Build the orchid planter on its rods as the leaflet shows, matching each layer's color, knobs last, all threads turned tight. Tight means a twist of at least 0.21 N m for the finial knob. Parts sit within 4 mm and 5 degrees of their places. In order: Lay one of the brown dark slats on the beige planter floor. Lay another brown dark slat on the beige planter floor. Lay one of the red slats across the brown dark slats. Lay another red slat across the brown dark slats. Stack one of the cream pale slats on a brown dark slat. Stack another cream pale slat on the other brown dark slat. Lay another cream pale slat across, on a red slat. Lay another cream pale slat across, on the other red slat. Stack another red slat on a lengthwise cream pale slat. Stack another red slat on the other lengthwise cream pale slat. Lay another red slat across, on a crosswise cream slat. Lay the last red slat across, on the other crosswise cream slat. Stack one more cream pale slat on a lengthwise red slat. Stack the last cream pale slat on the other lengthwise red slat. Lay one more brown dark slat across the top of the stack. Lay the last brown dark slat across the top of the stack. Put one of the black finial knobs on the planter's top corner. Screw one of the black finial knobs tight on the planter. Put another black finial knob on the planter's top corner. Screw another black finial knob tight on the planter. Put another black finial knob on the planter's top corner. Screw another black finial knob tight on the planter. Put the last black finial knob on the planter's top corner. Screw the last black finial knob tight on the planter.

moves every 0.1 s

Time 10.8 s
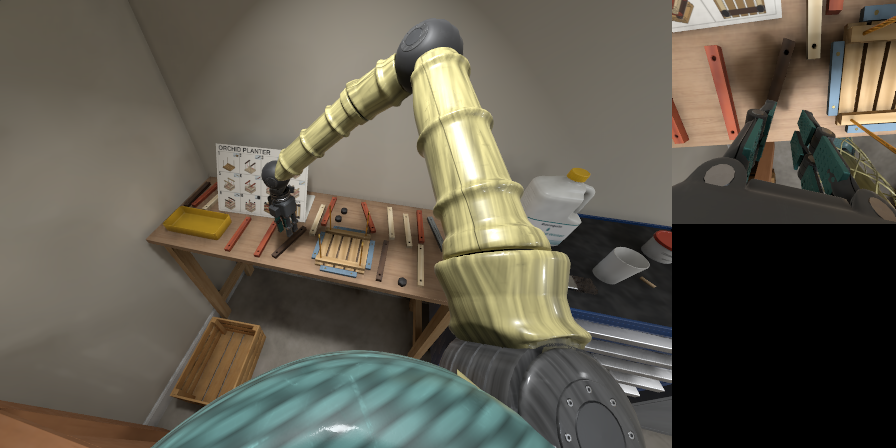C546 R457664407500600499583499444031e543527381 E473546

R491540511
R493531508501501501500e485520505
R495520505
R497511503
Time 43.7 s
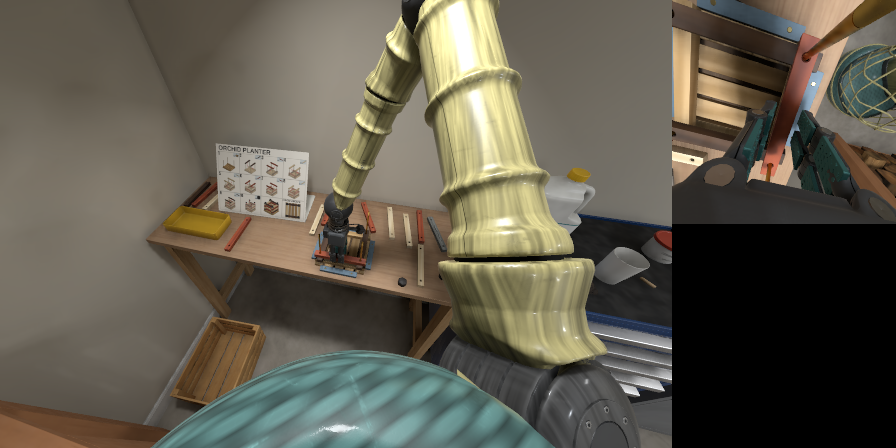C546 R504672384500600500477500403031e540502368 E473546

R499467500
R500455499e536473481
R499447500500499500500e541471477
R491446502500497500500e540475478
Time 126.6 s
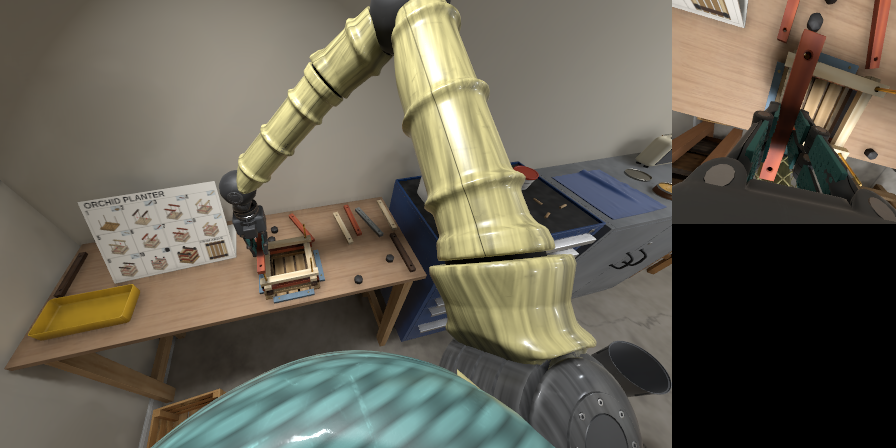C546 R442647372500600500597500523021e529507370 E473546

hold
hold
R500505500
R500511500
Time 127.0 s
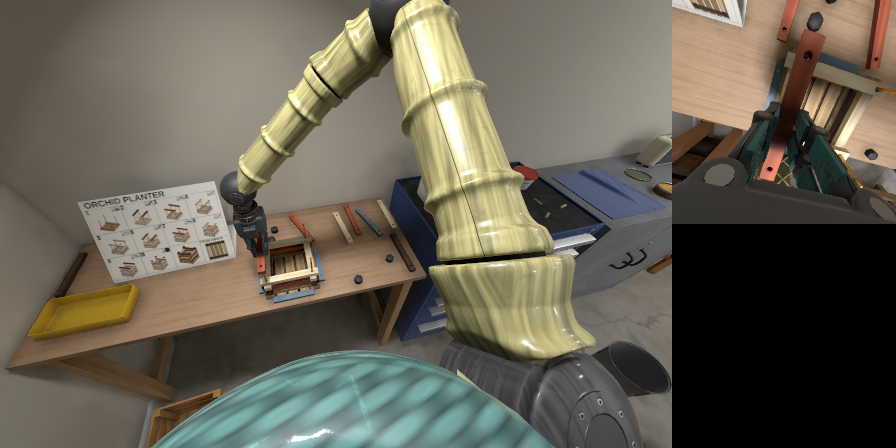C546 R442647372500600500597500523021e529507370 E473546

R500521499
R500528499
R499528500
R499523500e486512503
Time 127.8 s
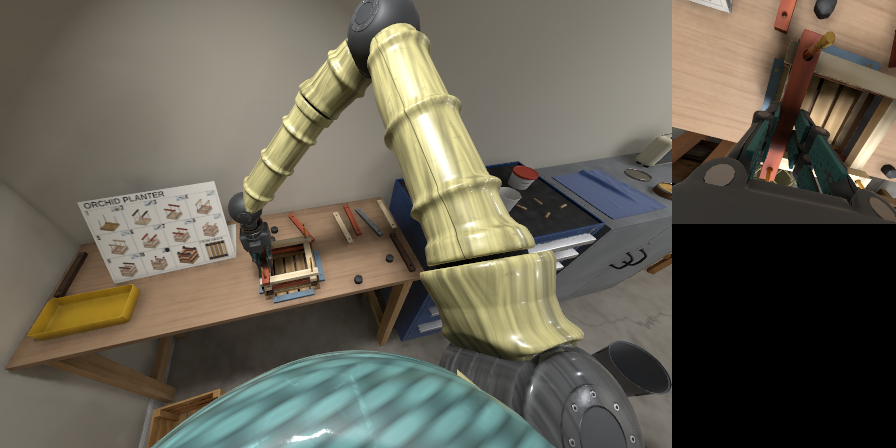C546 R442663372500600500597500523022e521515373 E473546

hold
hold
hold
hold
hold
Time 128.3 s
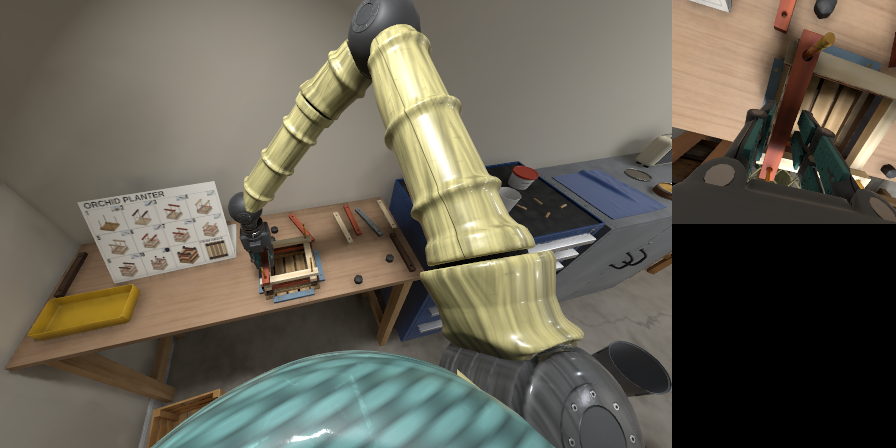C546 R442663372500600500597500523031e521516374 E473546

R499495500
R499489500
R500480499
R500471499
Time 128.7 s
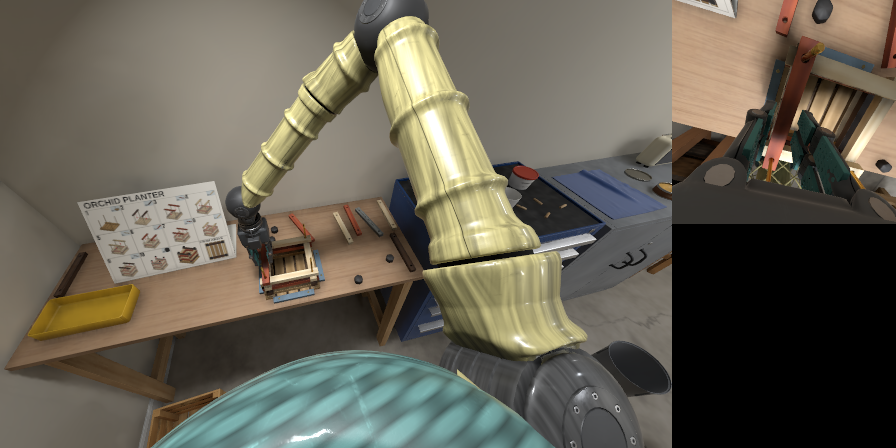C546 R442657372500600500597500523031e524513373 E473546

R500460502e517478492
R497455507
R488469525
R480488544500501499500e499515508
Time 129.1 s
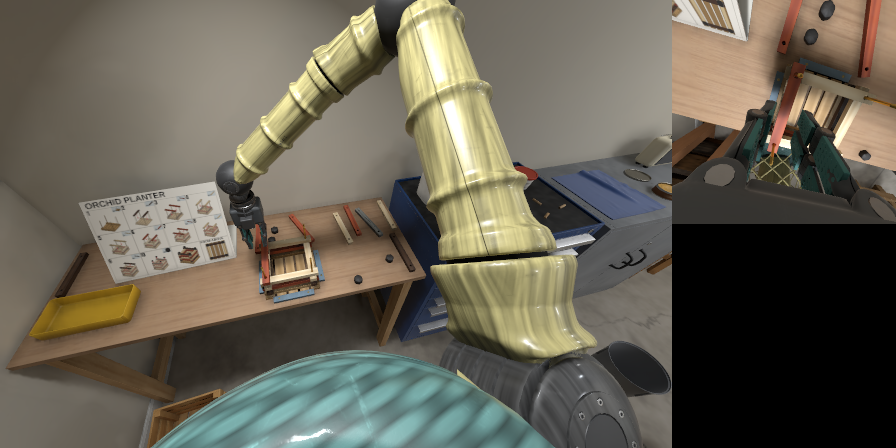C546 R438642380500600500597500523031e531507372 E473546

R475501556e490524511
R474507557500501500500e485528512
R476516552e481533513
R479527546501502500500e478537512
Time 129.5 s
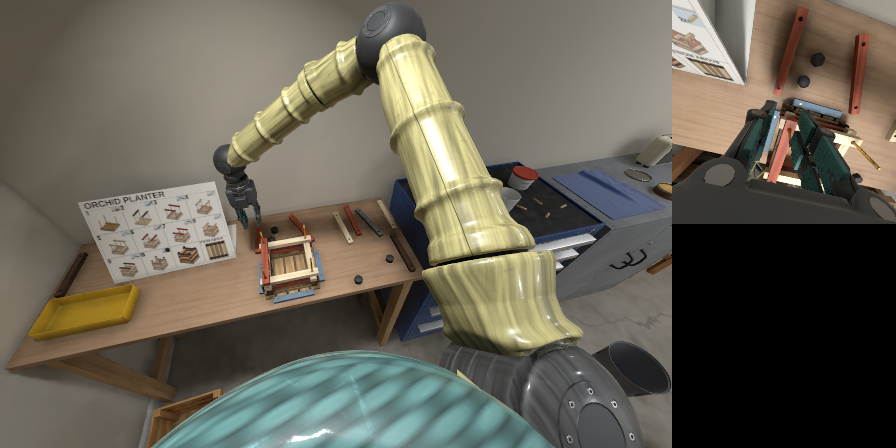C546 R430645400500600499598500522031e525519376 E473546

R482541540e477543512
R485549532501501501500e477543510
R488552526501501501500e478542508
R491548520e481540506
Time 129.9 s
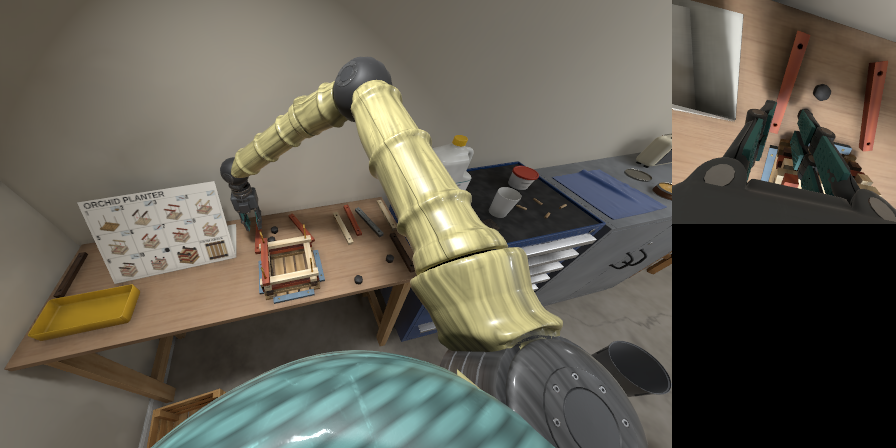C546 R423664415501600499598500519031e515538380 E473546

R493541515e484535504
R494534512501501501500
R495523508
R498514505
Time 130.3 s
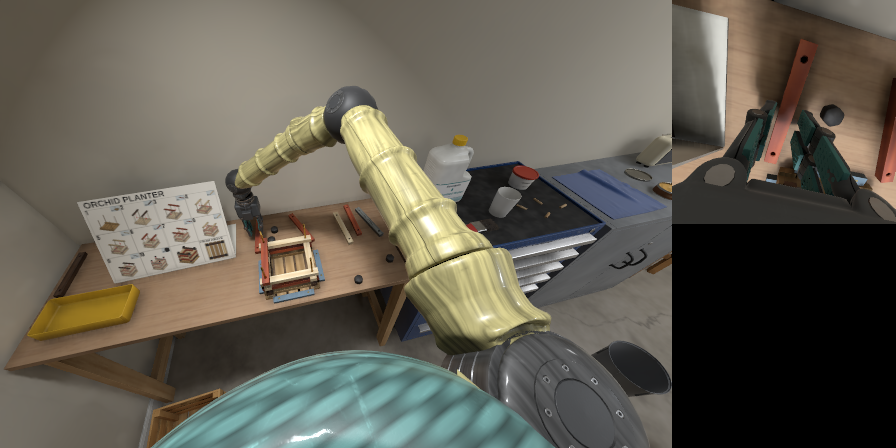C546 R421679421500600499598500518031e510551382 E473546

R499506502
R500502500
hold
hold
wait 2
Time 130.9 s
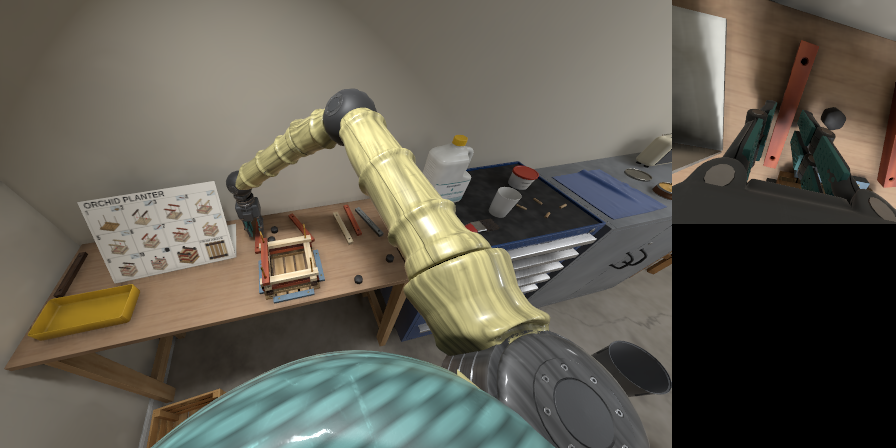C546 R421680421500600500598500518031e510552382 E473546

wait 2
R501502499
R502504498
R502505498
R501506498
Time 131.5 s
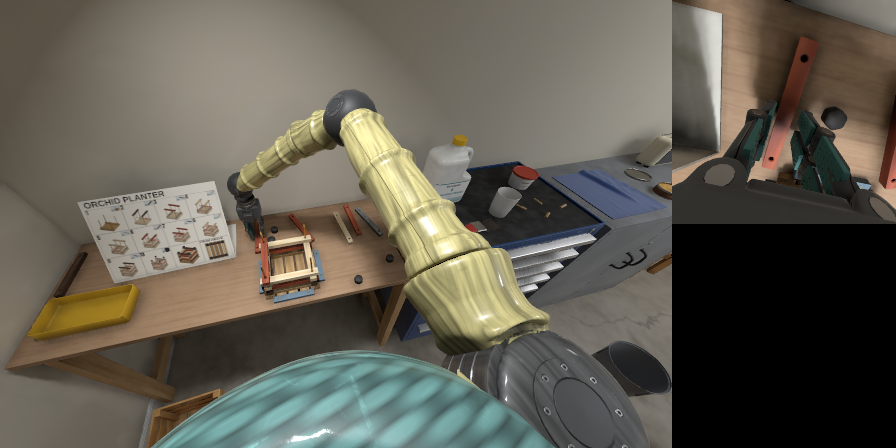C546 R421681421500600500598500518031e510553382 E473546

R500509499
R499511499
R499509500
R500506500
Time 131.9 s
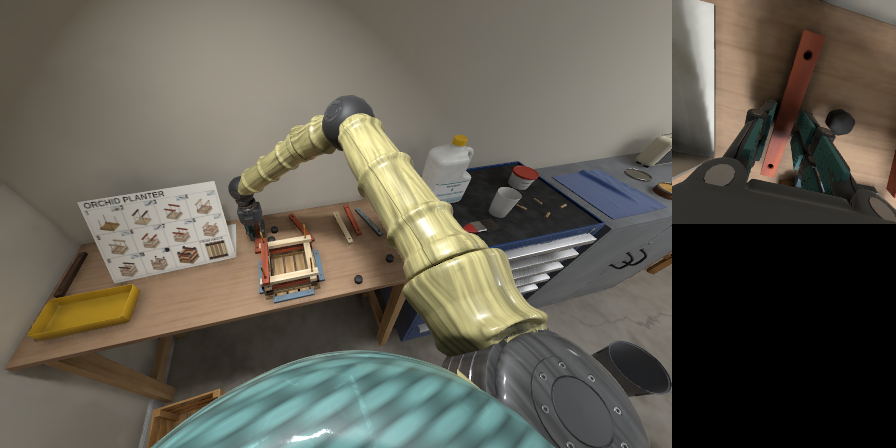C546 R421685421500600500598500518031e509556382 E473546

hold
hold
hold
R500500499501500500469
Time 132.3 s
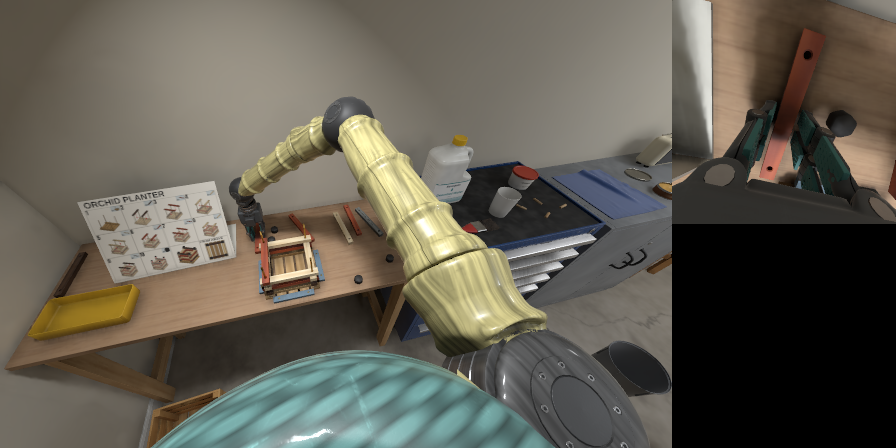C546 R421686421500600500598500518031e509556383 E473546

hold
hold
hold
R500497500
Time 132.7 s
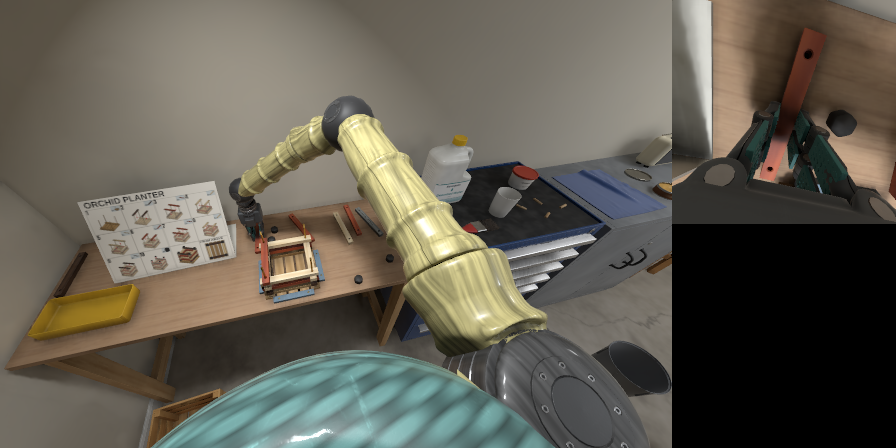C546 R421686421500600501598500518021e509556382 E473546

R500493500
R500484500
R500474500e503483499
R500462500e506475498
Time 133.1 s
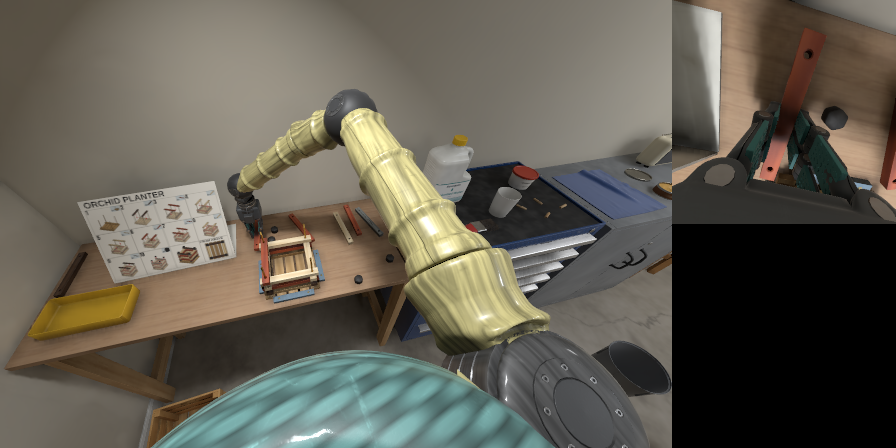C546 R421680421500600501598500518021e510551382 E473546

R500452499e509469497
R501445499499499499500e512465495
R504441497e515463494
R514444492e524461494
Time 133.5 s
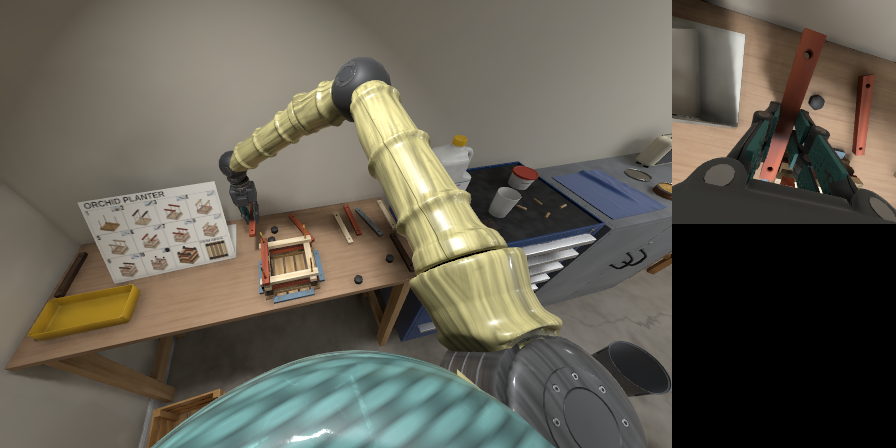C546 R422657420500600501598500519021e516536380 E473546

R528454483500499500500e535460495
R541469476e543463495
R550485471e545470495
R554495468498499499500e545476495
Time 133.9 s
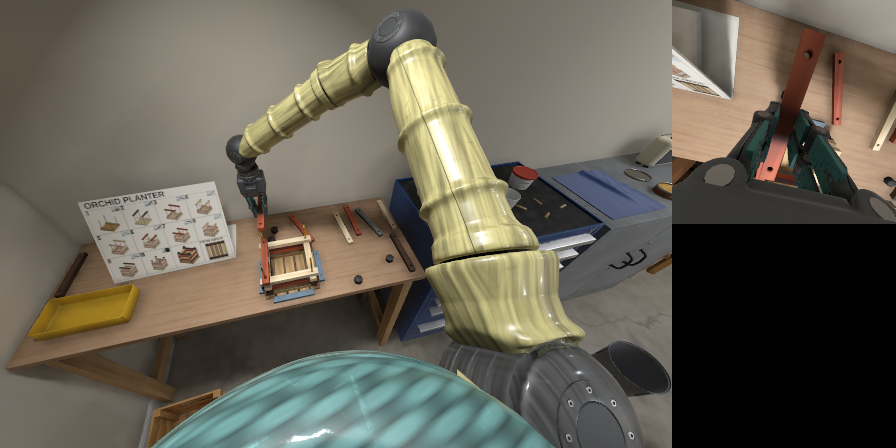C546 R438643411499600502598500520021e533520378 E473546

R554499467e545478494
R554500467499499499500e544480492
R555500467e544482491
R553500468e543484490
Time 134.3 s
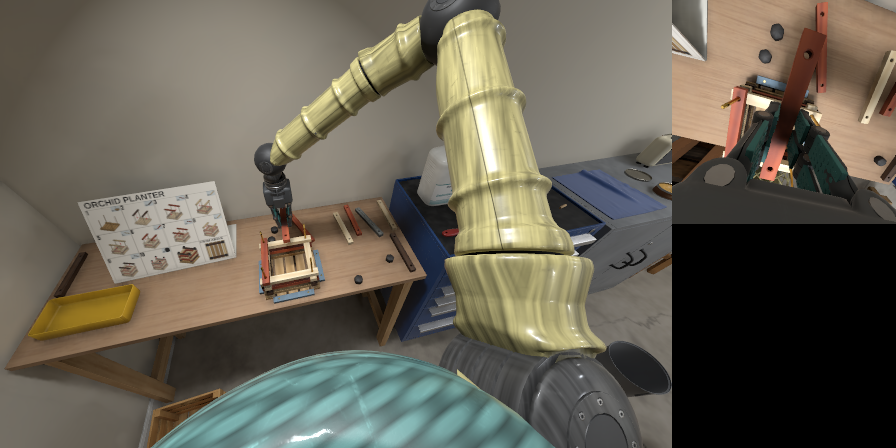C546 R461643397499600501598500522021e553511374 E473546

R550500469e540487489
R544501473499499499500e535490490
R536500478e529492491
R527500484
